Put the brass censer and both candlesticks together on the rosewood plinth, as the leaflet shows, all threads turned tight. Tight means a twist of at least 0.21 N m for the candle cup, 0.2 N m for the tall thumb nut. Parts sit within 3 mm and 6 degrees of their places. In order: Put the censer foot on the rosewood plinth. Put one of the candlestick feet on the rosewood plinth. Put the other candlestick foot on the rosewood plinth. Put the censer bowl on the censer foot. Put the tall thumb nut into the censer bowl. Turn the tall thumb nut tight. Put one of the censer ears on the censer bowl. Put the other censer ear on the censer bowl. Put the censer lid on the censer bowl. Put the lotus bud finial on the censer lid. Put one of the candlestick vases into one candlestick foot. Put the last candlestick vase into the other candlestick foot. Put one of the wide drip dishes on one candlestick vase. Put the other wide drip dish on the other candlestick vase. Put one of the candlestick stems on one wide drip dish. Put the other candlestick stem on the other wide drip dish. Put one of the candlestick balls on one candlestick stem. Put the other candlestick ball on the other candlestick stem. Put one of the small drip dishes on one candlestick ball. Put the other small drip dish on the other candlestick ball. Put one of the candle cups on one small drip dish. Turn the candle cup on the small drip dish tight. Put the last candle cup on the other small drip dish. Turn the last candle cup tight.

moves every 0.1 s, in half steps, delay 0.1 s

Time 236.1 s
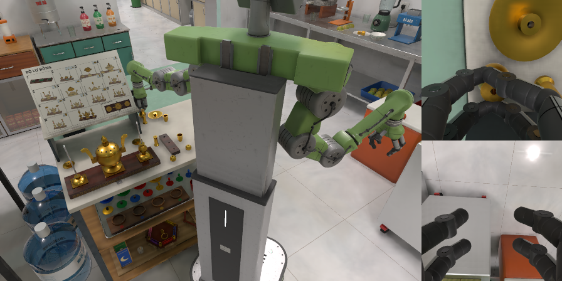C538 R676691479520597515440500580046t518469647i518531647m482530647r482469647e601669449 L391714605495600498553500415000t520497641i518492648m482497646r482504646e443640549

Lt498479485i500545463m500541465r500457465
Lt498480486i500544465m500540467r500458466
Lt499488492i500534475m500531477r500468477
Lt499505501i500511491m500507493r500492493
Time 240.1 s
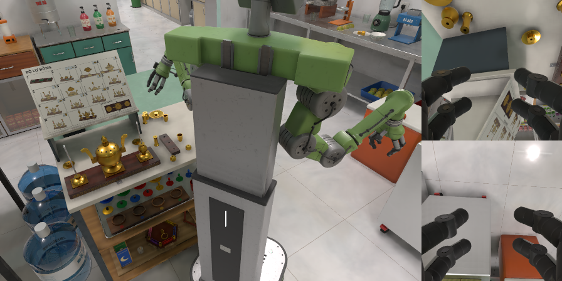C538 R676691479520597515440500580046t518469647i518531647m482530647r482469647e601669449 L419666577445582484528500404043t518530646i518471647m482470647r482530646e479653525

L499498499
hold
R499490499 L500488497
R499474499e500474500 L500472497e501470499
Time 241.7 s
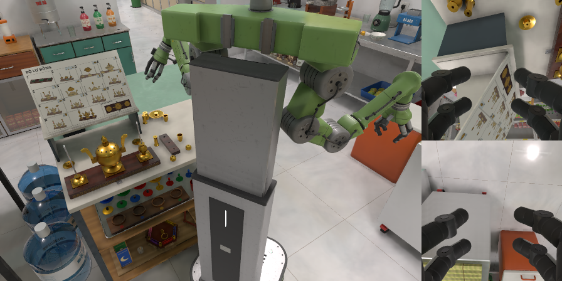C538 R676674479520597515440500580046t518469647i518531647m482530647r482469647e601652449 L419649577445582484528500404043t518530646i518471647m482471647r482530646e479634525

B499499511
B498498527
B497497544
B496496558
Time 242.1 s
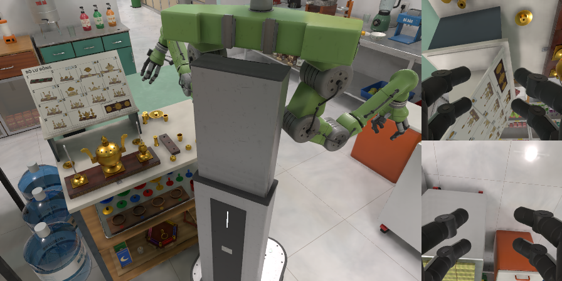C538 R675674486519597516436500577046t518469647i518531647m482530647r482469647e601652451 L414648571446582481533500405043t518530646i518471647m482470647r482530646e477634522

B495495566
B494494569
B495495565
B496496557
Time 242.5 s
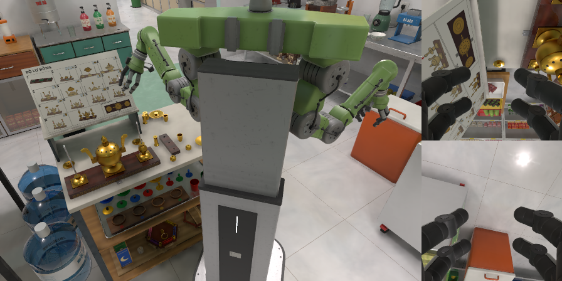C538 R666674510516597519423500564046t518469647i518531647m482530647r482469647e600652462 L393649544451582472550500413043t518530646i518471647m482471647r482530646e466634510

L501498499 B497497542
B498498525
B499499512
B501501516
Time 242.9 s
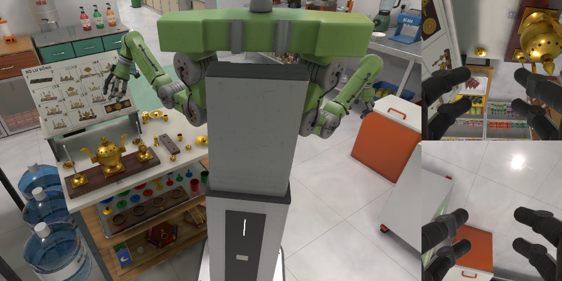C538 R659674523514597520416500555046t518469647i518531647m482530647r482469647e599652469 L384649528454582467559500419043t518530646i518471647m482471647r482530646e459634499

B503502531
B504503549
B505504562
B505505569
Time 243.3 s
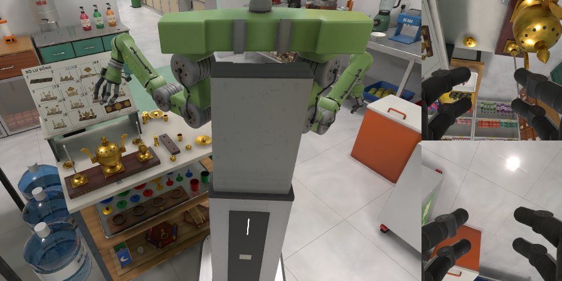C538 R650674537511597522411500546046t518469647i518531647m482530647r482469647e596652476 L376648514457582462567500425043t518530646i518471647m482470647r482530646e454634494

B505505568
B505504562
B504503552
B503502537
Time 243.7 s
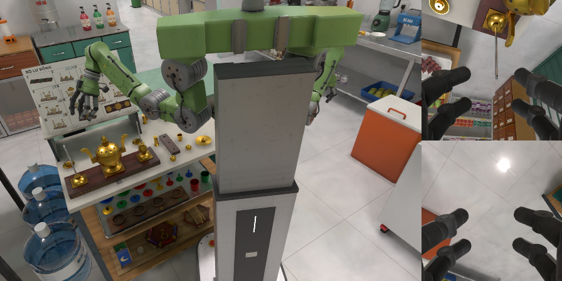C538 R628673560507597523404500529046t518469647i518531647m482530647r482469647e587652490 L363649486466582455579500439043t518530646i518471647m482470647r482530646e444634481

B501501518
hold
hold
hold
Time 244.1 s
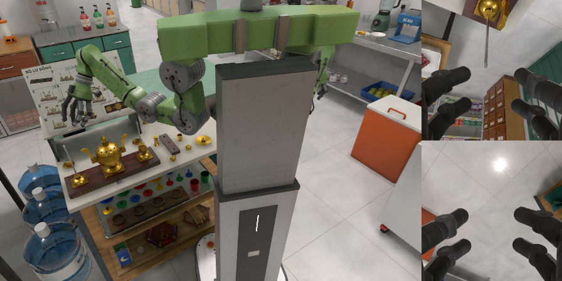C538 R623674565506597524403500524046t518469647i518531647m482530647r482469647e583652494 L362649479468582453582500443043t518530646i518471647m482471647r482530646e441634476

hold
hold
L516508518500510500500t500499500r500499500
L533518537500522500500
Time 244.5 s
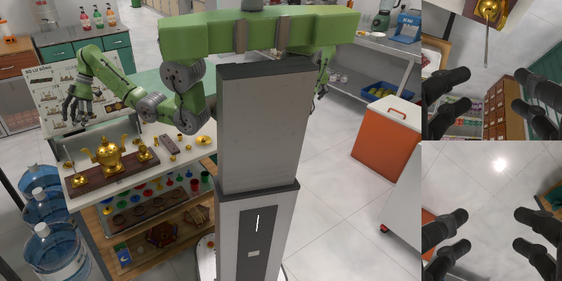C538 R623674565506597524403500524046t518469647i518531647m482530647r482469647e583652494 L362649479467582453582500443043t518530646i518471647m482471647r482530646e441634476

L551526554500532500500
L559528563500536500500
L563532567500538500500
L561534569500538500500
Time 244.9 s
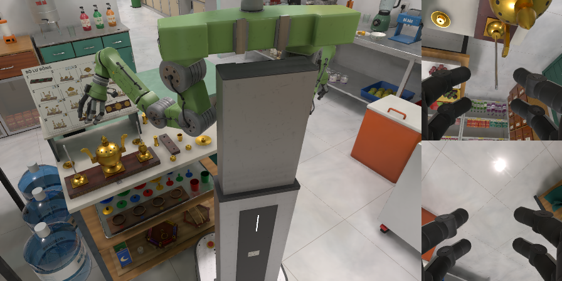C538 R623674565506597524403500524046t518469647i518531647m482530647r482469647e583652494 L373655494456582463564500423042t518529646i518471647m482470647r482529646e453642475

L559532566501538499500
L556532563501540499500
L555530561500540500500
L553528560500538500500
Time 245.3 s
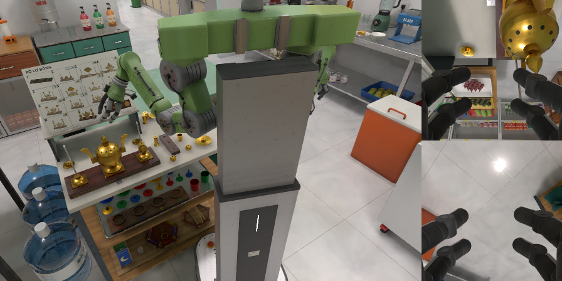C538 R623674565506597524403500524046t518469647i518531647m482530647r482469647e583652494 L384662508447582477540500408042t518529646i518471647m482470647r482529646e462649473

L550526560501538499500
L549528561501540499500
L547526565500540500500e517514493
L545522572500540500500e514508498
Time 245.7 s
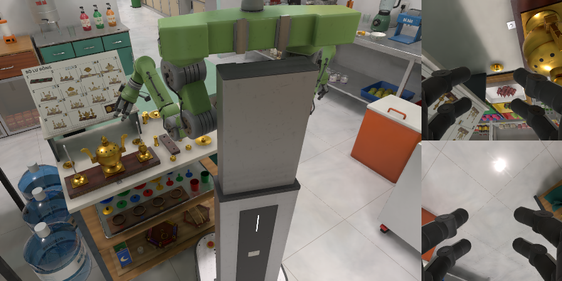C538 R623674565506597524403500524046t518469647i518531647m482530647r482469647e583652494 L393667520443582490517500401042t518529646i518471647m482470647r482529646e466653471

L546520579501540499500
L549520588501540499500
L548518593501540499500
L547518595501540499500
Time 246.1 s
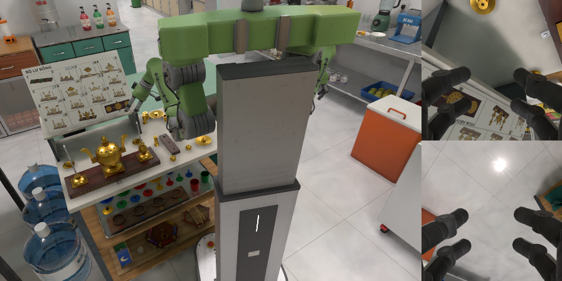C538 R623674565506597524403500524046t518469647i518531647m482530647r482469647e583652494 L403671538443582506488499401042t518529646i518471647m482470647r482529646e468655472

L541516594501538499500
L535518597500540500500
L530520599503540500500
L521526599503540500500
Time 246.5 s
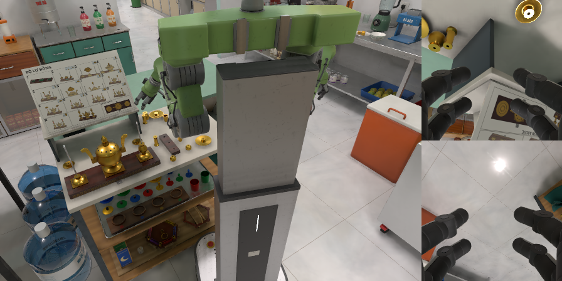C538 R623674565506597524403500524046t518469647i518531647m482530647r482469647e583652494 L411675559447582521462499408042t518529646i518471647m482470647r482529646e467656479

L509530591501540499500
L497534581501540499500
L479542567503540500500
L464548556503540500500
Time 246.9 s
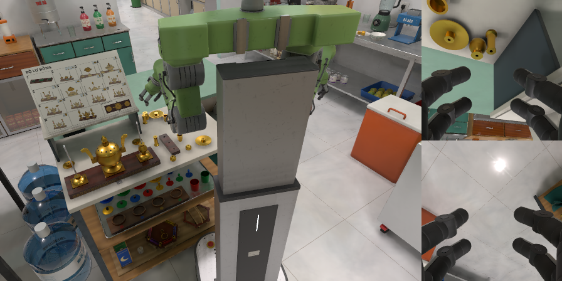C538 R623674565506597524403500524046t518469647i518531647m482530647r482469647e583652494 L412682578455582535438499422042t518529646i518471647m482470647r482529646e465656487

L456554547503540500500
L454556541501538499500
L458560537501528499500
L464556535501516501500
